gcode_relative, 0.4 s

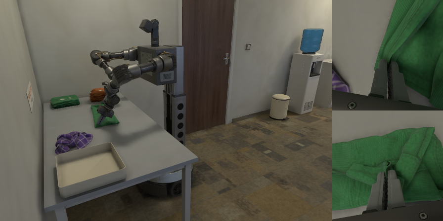R 452 -230 849, 63 3 -77, 0 -100 -3, 4. L 574 106 808, 55 -13 -82, -83 -1 -56, 4. Base. Camera 835 1636 1454, -44 -82 -36, -88 48 -2

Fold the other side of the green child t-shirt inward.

T1 G91 G1 X39.4 Y-2.1 Z33.2 A-1.0 B3.7 C1.2 S5.9
T2 G91 G1 X0.0 Y0.0 Z0.0 A0.0 B0.0 C0.0 S6.4
